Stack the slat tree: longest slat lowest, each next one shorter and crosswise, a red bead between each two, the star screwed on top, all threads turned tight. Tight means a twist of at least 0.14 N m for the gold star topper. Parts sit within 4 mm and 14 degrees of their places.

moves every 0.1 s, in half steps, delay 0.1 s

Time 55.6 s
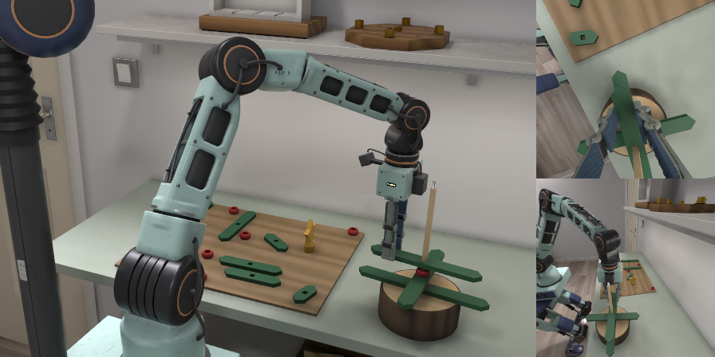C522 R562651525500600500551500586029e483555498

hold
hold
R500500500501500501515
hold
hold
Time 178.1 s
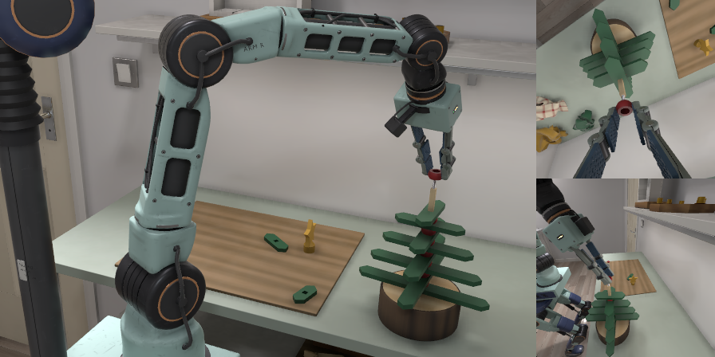C522 R576603516530587538421500561025e472541463

hold
hold
R500508500
R500514500
R500520500
R500522500
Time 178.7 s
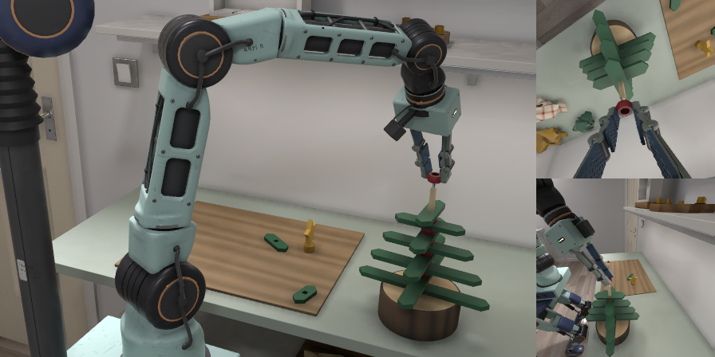C522 R576606516529588538421500561025e472541463

R500528500
R500532500
R500544500
R500552500
R500544500
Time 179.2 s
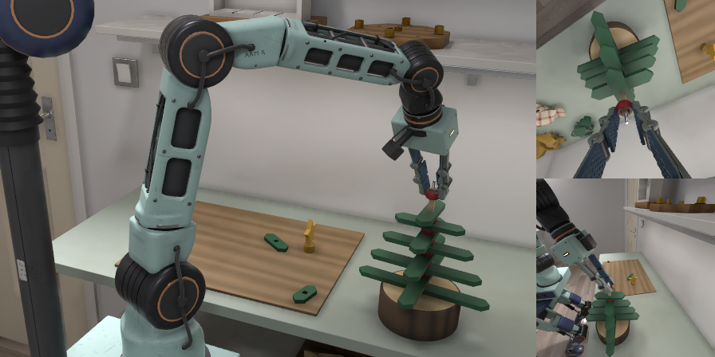C522 R576616516529587538421500561025e473541463

R500526500
R500512500
hold
hold
R500500500500500500519
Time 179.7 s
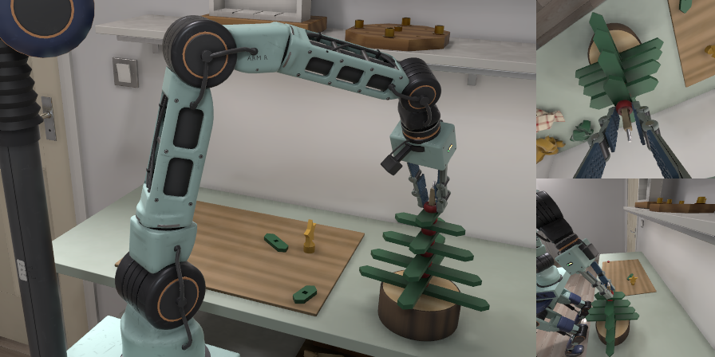C522 R576620516529588538421500561025e473542464

hold
hold
hold
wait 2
R499498499
R493492490
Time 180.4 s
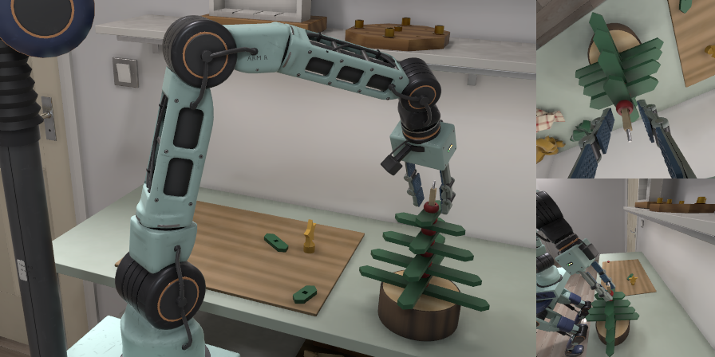C522 R576620516529588538421500561044e473542464

R483484480
R468472470499496501500
R454468470497492503500
R448482489497490503500
R443504516496486504500
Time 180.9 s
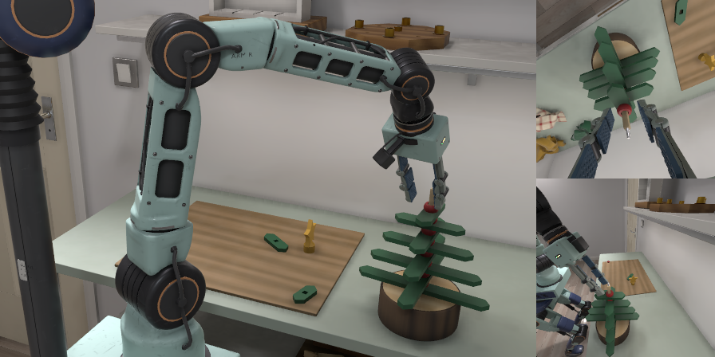C522 R570615510528588538419500559044e467540458

R437528542490478507500
R434542556487470507500
R437550564486466505500
R437552564486466505500
R438554563486466505500
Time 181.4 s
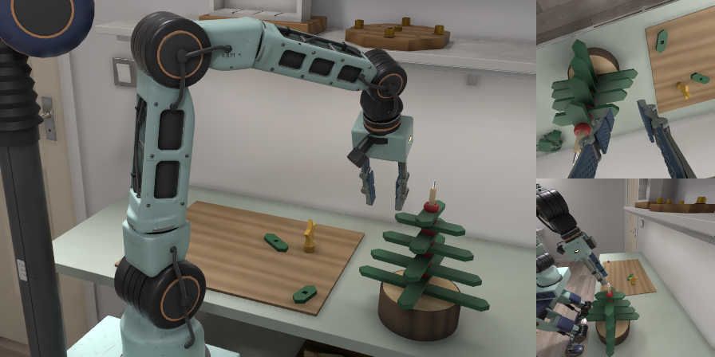C522 R551623523514593534407501536044e466540460

R440554561486466505500
R441552563487466504500
R440550564486464503500
R441550566486464500500
R441550566486466500500
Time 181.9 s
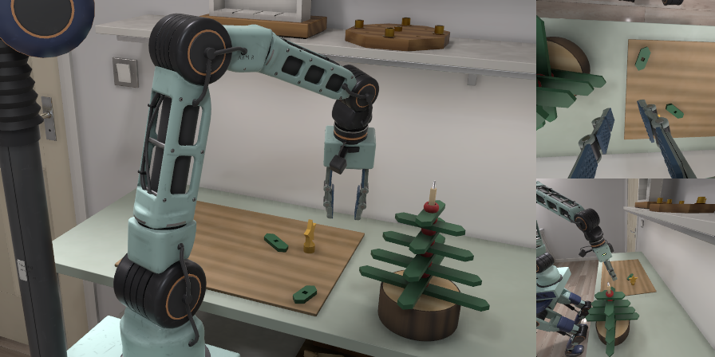C522 R535638540501597523400500503044e472542471

R441548566486466500500
R442548567487466498500
R445546570487466498500
R447544571487466496500
R448546576489468494500
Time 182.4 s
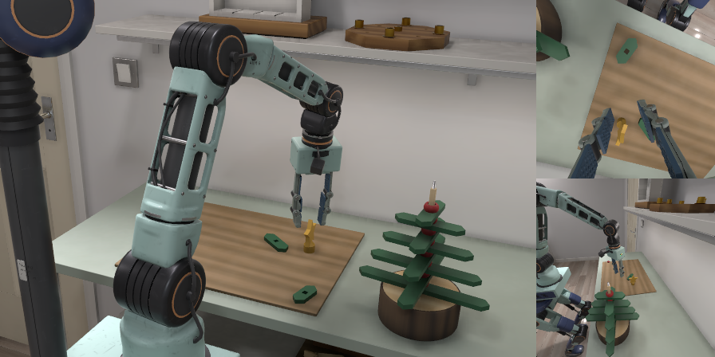C522 R520651559497600509404500471044e476548488

R446546580490470496500
R453546584492476497500e496544579
R459546587494484497500
R466548586
R479550576501498499500
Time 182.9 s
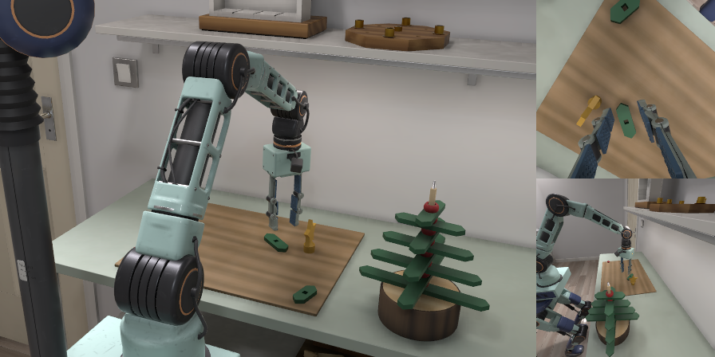C522 R507663582499600499413499450044e476561510

R489544549
R497534523
R501514507
hold
R501500499
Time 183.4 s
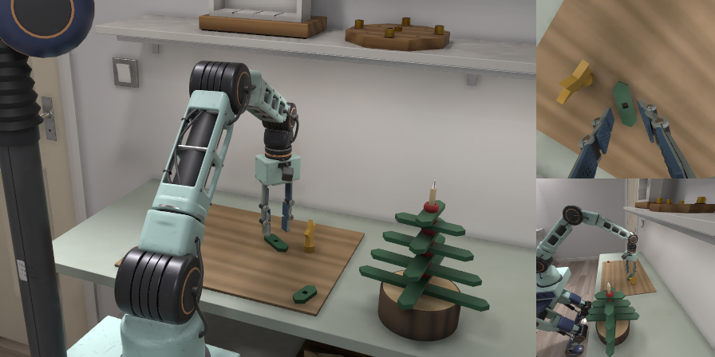C522 R505672592500600500413500450044e477567516

R501500499
R501502499
R500512500
R499526499
R499534499
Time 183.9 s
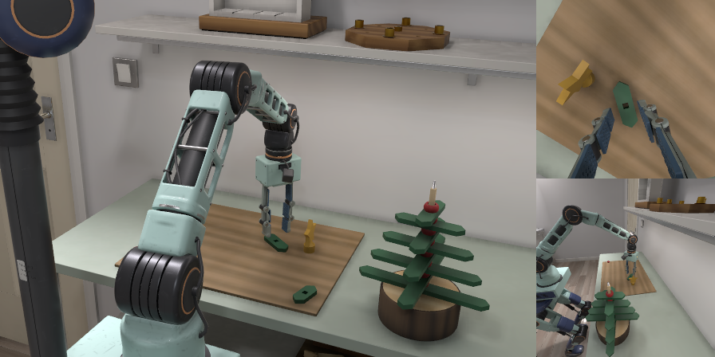C522 R505673591500600500413500450044e477567517

R501532499
R501522499
R500512500
hold
hold
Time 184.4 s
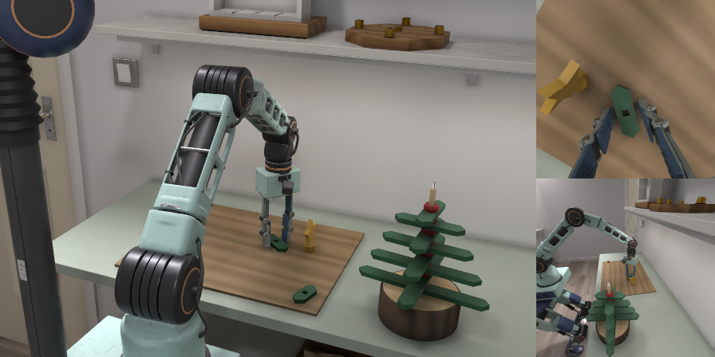C522 R505680591500600500413500450044e478570518

R500500500500500500476
hold
hold
hold
hold
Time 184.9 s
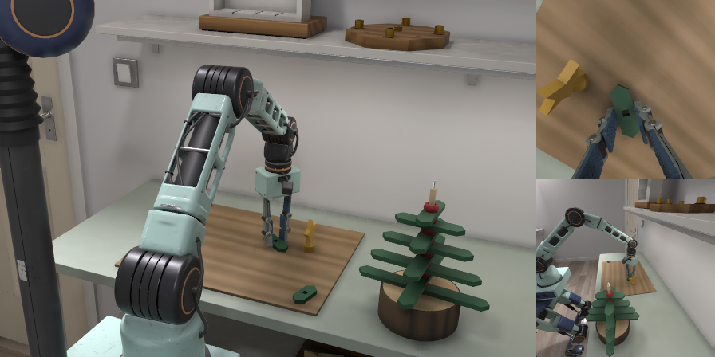C522 R505680591500600500413500450029e478570518

hold
hold
hold
R501486499
R502470493
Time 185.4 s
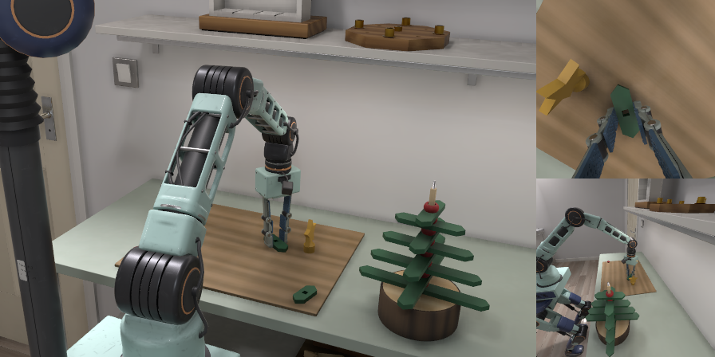C522 R505679591500600500413500450029e478569518

R505448479
R509434461500498500500
R518432441500494500500
R527438424500492500500
R537446420497490500500
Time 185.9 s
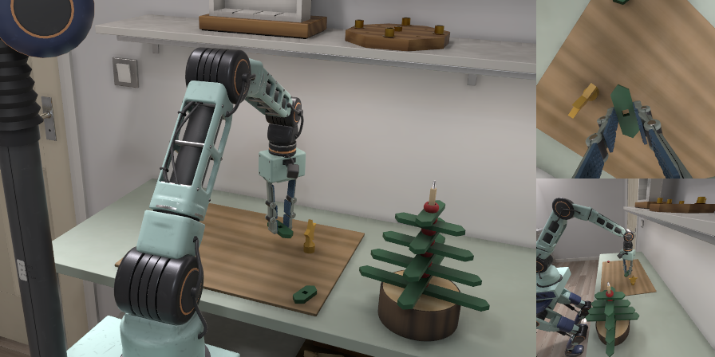C522 R509663578500600501415501447029e476557504

R544450421497486500500
R549450424497486500500
R555448427499486501500
R560448433499484501500
R563446439497484500500
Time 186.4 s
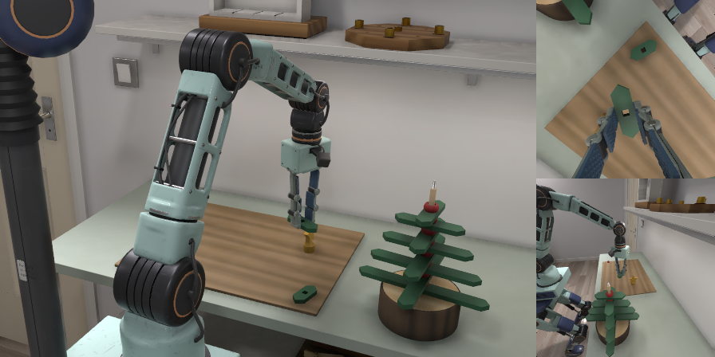C522 R522649558499600501423500436029e478549489

R566442444499486499500
R569442450499486499500
R571442456500486500500
R571440459500486500500
R571438461499484499500
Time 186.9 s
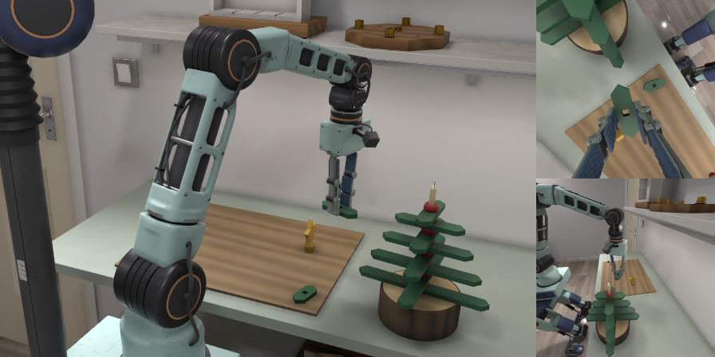C522 R539634545500600501432500427029e480547483

R574436464499484499500
R575440469500486500500
R577438470500486500500
R577438473500486500500
R578438474499488499500
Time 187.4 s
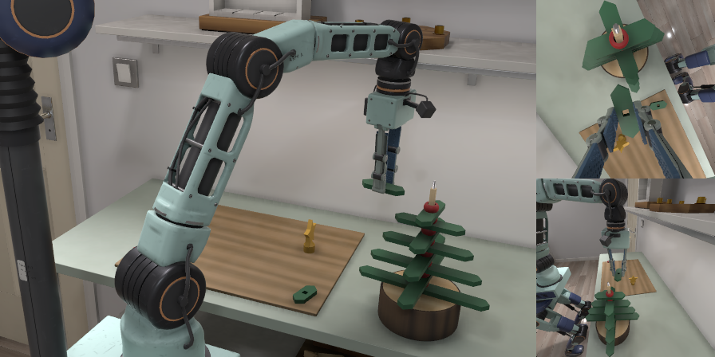C522 R560617536500600501443500418029e488550483

R580442476499490499500
R581446477500492500500
R572458480500496500500
R560476484
R538494491
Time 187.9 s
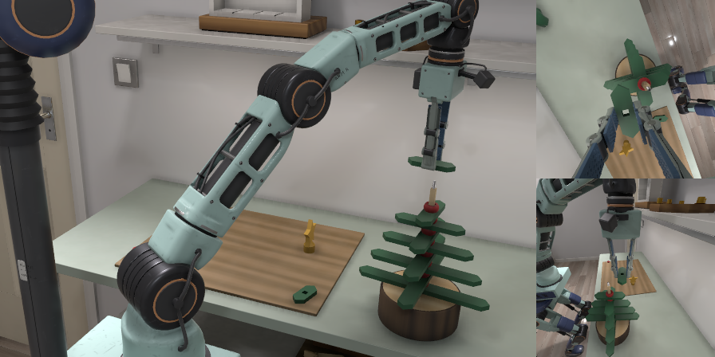C522 R580602529500600500449500414029e507563488

R521508496
R507508499
hold
hold
hold
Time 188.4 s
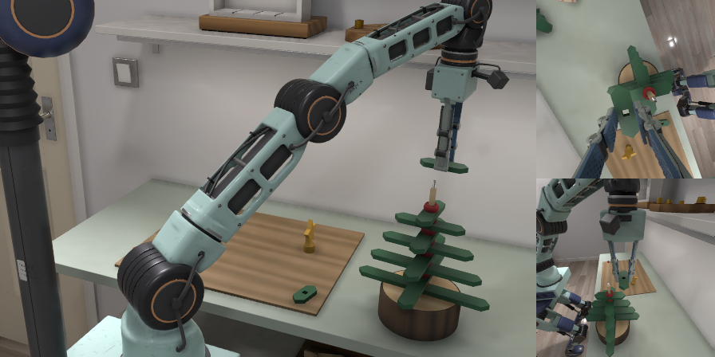C522 R584603528500600500449500414029e514569489

R493502490
R485500476
R478496463
R477498459
R478502463
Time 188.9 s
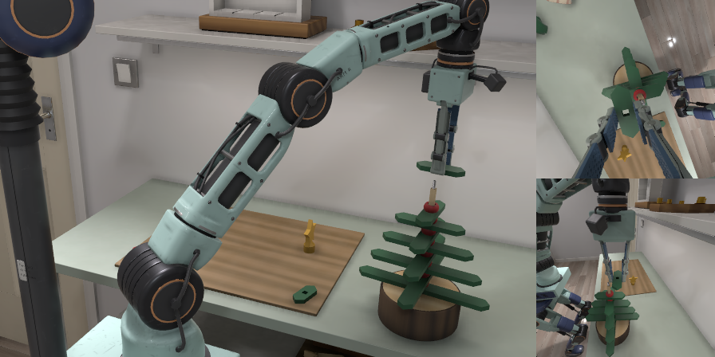C522 R580603521500600500449500414029e505559483

R482504470
R490506481
R497508491
R499512499
R500518500
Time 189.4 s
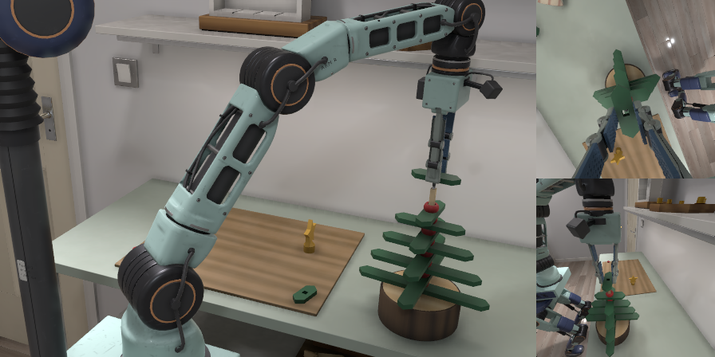C522 R577605517500600500449500414029e501555479

R500522500
R500526500
R499534501
R499542501
R501538501
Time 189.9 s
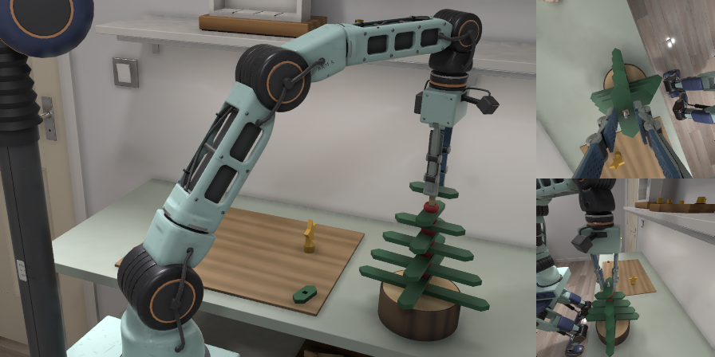C522 R577613517500600500449500414029e499554479

R500524500
R500512500
hold
hold
R500500500500500500515
hold
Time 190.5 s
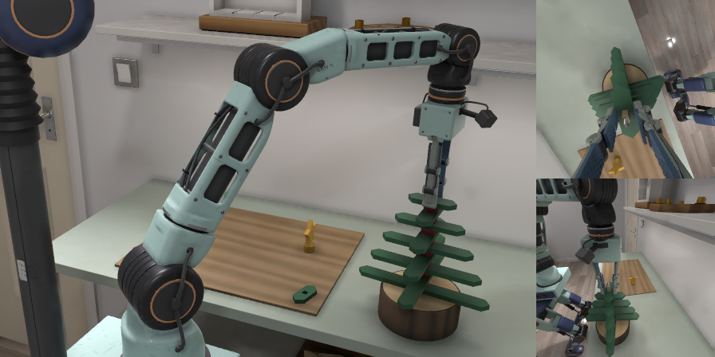C522 R577617516500600500449500414029e499553478

hold
hold
hold
hold
R496494504
R486486508
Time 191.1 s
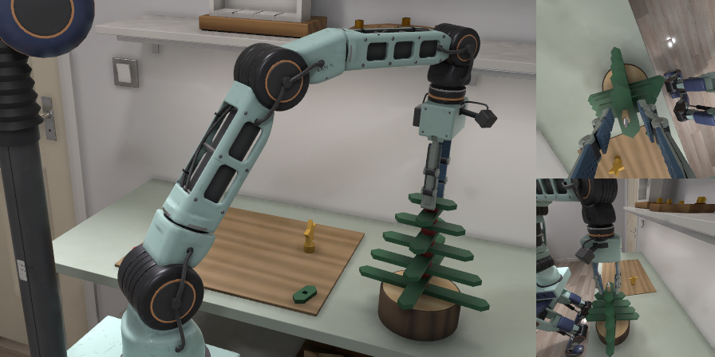C522 R577617516500600500449500414044e499553478

R464478518
R439472529
R419476537501498501500
R405488540501498504500
R400500541503498506500
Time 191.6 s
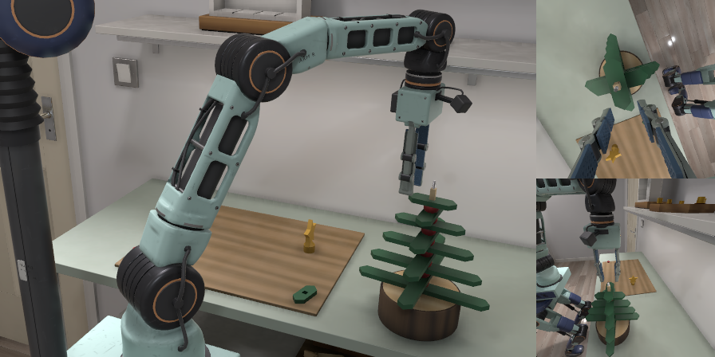C522 R562611524499600501449500414044e487548476

R400508541504498507500
R399514540504498510500
R400518538504498510500
R400522538505496511500
R403524538505496511500
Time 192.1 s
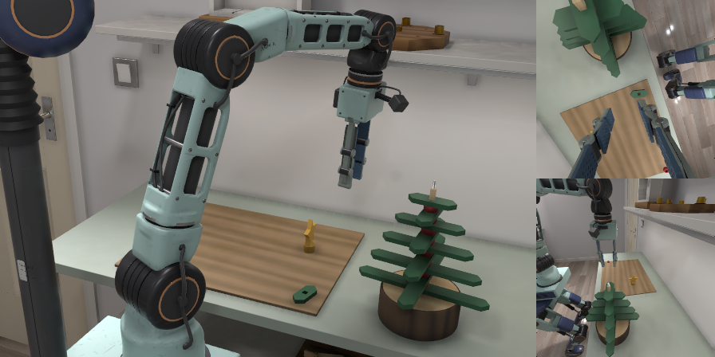C522 R537614534494600504451500413044e477544472

R405528537505496511500
R403530535505496511500
R400530535505498511500
R403532535505498511500
R403534535505496511500
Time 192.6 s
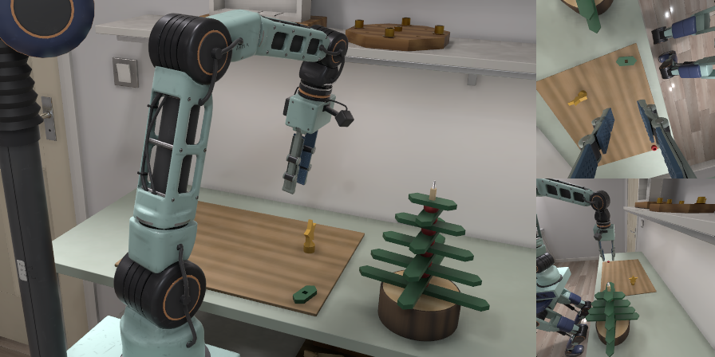C522 R511622544484598509453500411044e469542469

R403536535505496511500
R405536534505498511500
R405536534505498511500
R405538534505496511500
R408538534505496511500
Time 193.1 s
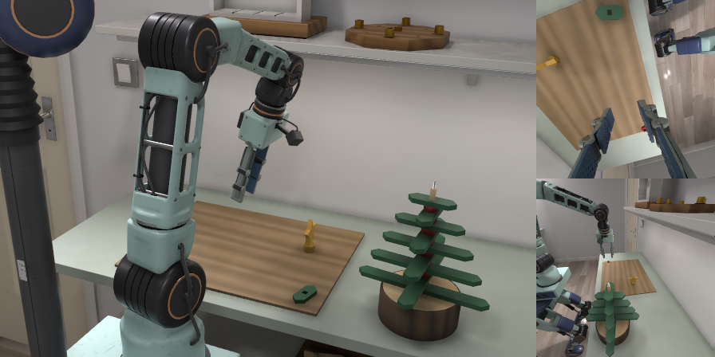C522 R484632554474596513456500410044e466541469

R405540534505496511500
R406542533505498511500
R408544534505498511500
R409544533505496511500
R409546533506496509500
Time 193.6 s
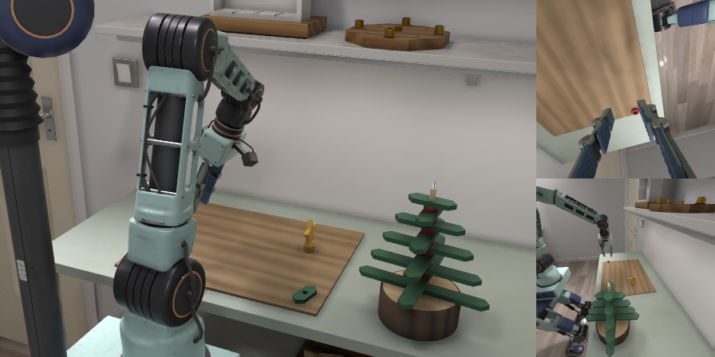C522 R456645565463592516459499409044e466543477

R409548533506498509500
R410552531506498509500
R415556533504498507500
R420558530503500506500
R430564526e492526558
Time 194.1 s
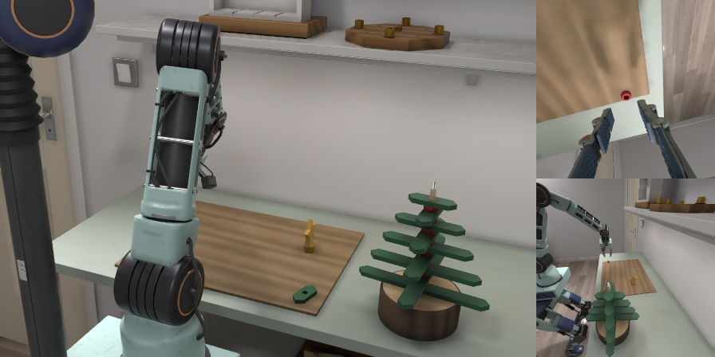C522 R432659573456588518462499408044e467548491

R449560519503500503500e492524549
R474544511
R494528506
hold
hold
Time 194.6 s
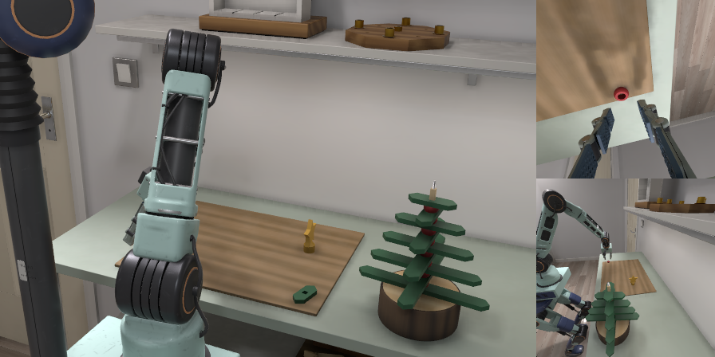C522 R422671577455587518462500408044e467552499

hold
R500500500
R500508500
R499520501
R499530501
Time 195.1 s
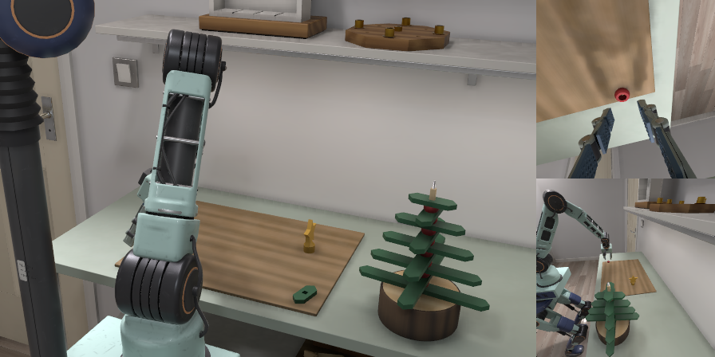C522 R423672577455587519462500408044e467553500

R500536500
R500530500
R500518500
hold
hold
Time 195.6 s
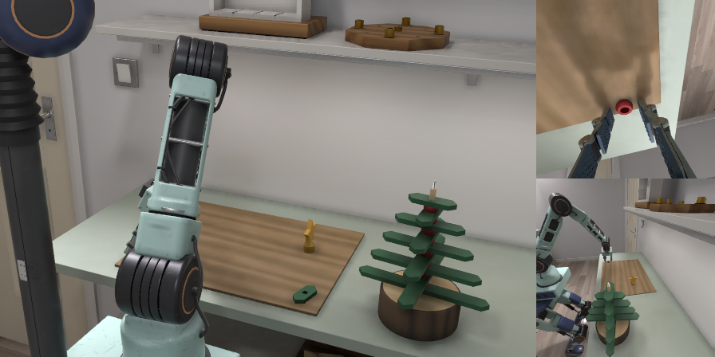C522 R422680577455587519462500408044e468556505

R500500500500500500474
hold
hold
hold
hold
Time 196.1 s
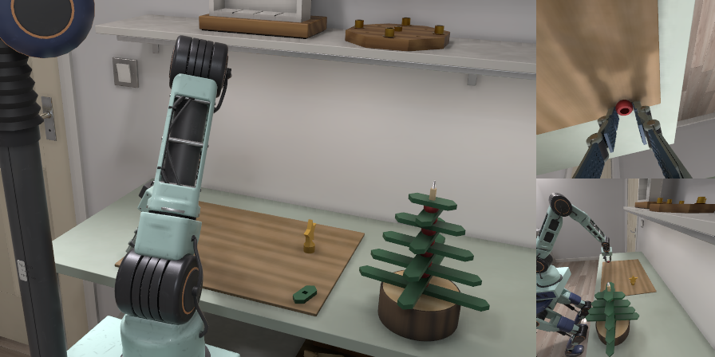C522 R422679577455587519462500408025e468556505

hold
hold
R501500501500500500490
hold
hold
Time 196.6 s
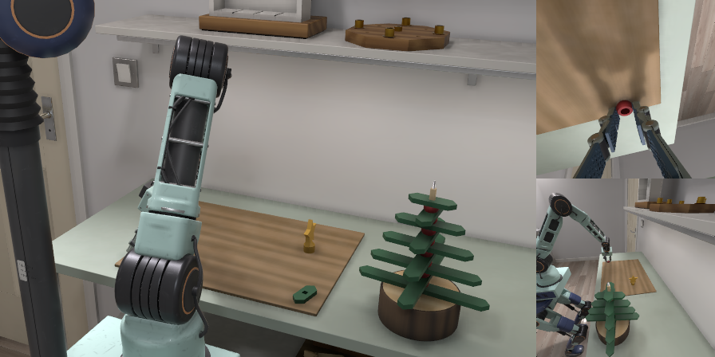C522 R422680577455587519462500408025e469556505

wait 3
R501486499
R507468499
R524442499500502500500
R544424502500504500500
R565422501500506500500
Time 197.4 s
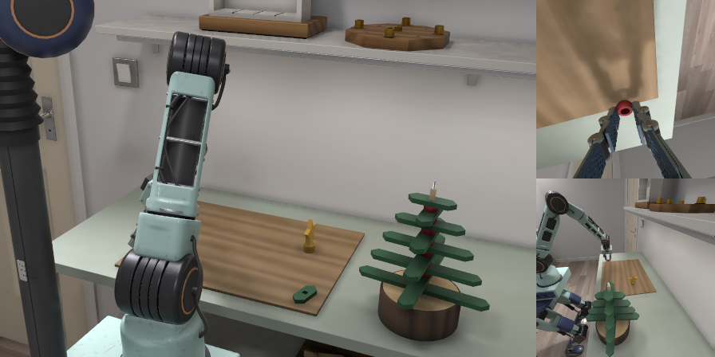C522 R425673577455587519461500408025e468553500

R579432498499512499500
R591438499499520501500
R595444497499524501500
R598450494500530500500
R598452494499534499500
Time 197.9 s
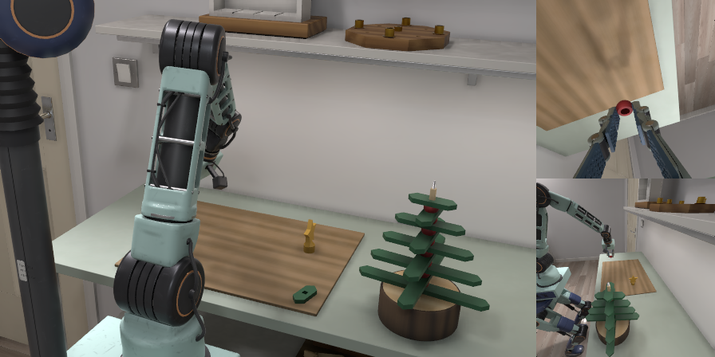C522 R447654576458587526448500415025e469546485

R601454492499536499500
R602456490499538499500
R601460489500538500500
R601460486500538500500
R602460485500538500500
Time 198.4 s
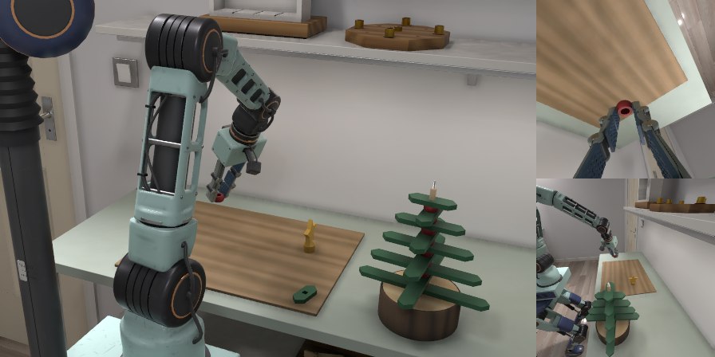C522 R474641574470587538422500437025e467542473

R601462483499536499500
R602462482499538499500
R601462477500538500500
R599460473500538500500
R599462470499538499500
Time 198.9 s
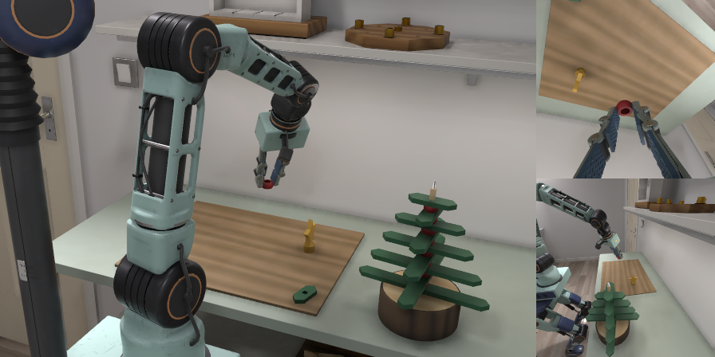C522 R505629567486587547404499473025e466541466

R598464469499538499500
R597462467500538500500
R597460462500538500500
R595462458500538497500
R594462453500538497500
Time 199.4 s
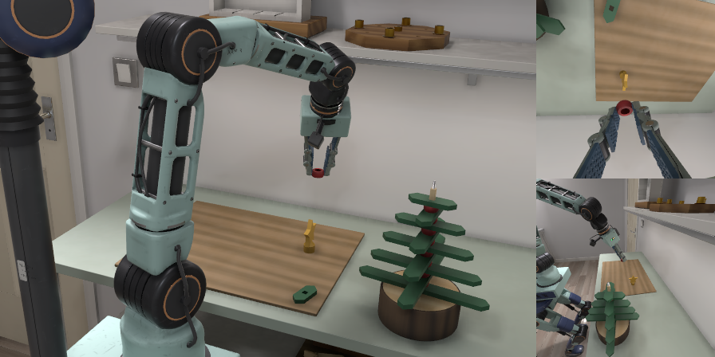C522 R529620559501587548400499505025e467541464

R591462450500538500500
R590464446500538500500
R586464442500538500500
R582464435499536499500
R579464432499532499500
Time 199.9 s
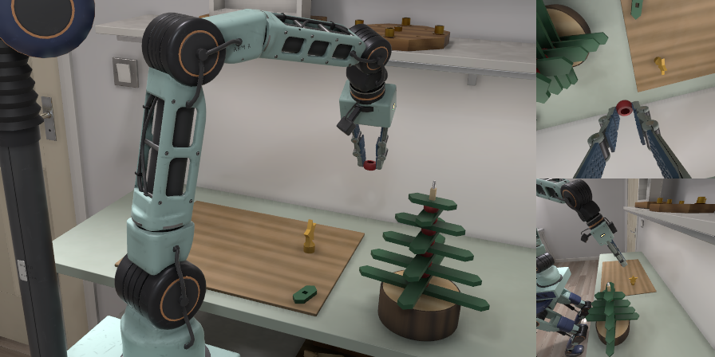C522 R556608542520587544410499543025e469541463

R575466425500526500500
R568472420500520500500
R556482420499514499500
R545494429499508499500
R529506450500504500500
